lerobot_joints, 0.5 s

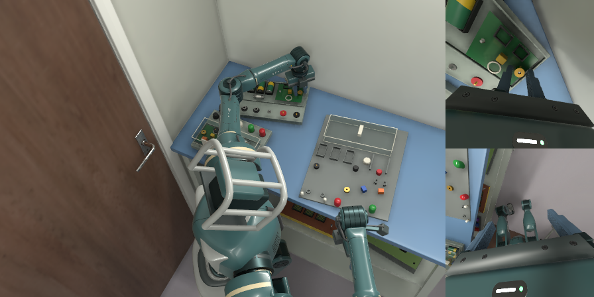R joints 117 38 -87 119 -62 96 -97, 334 -113 1103, 0 0 -100, 0 -100 0, 110. L joints 48 84 -49 68 -94 87 -101, 376 642 907, 0 0 -100, 99 10 0, 29. Torso joints 377. Base. Camera 93 -585 2477, -4 55 -84, 98 -15 -15
{"right_j1.pos": 116.7, "right_j2.pos": 38.4, "right_j3.pos": -87.2, "right_j4.pos": 118.8, "right_j5.pos": -62.2, "right_j6.pos": 96.3, "right_j7.pos": -97.4, "right_grip.pos": 100, "left_j1.pos": 48.0, "left_j2.pos": 83.7, "left_j3.pos": -49.3, "left_j4.pos": 68.4, "left_j5.pos": -93.7, "left_j6.pos": 87.4, "left_j7.pos": -100.9, "left_grip.pos": 27, "t1.pos": 377.4, "forward.pos": 0.0, "left.pos": 0.0, "turn_left.pos": 0.0}

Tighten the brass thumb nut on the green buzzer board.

{"right_j1.pos": 116.6, "right_j2.pos": 38.4, "right_j3.pos": -87.3, "right_j4.pos": 118.9, "right_j5.pos": -62.3, "right_j6.pos": 96.3, "right_j7.pos": -97.3, "right_grip.pos": 100, "left_j1.pos": 53.0, "left_j2.pos": 83.9, "left_j3.pos": -55.1, "left_j4.pos": 68.1, "left_j5.pos": -92.8, "left_j6.pos": 87.0, "left_j7.pos": -41.4, "left_grip.pos": 27, "t1.pos": 378.0, "forward.pos": 0.0, "left.pos": 0.0, "turn_left.pos": 0.0}
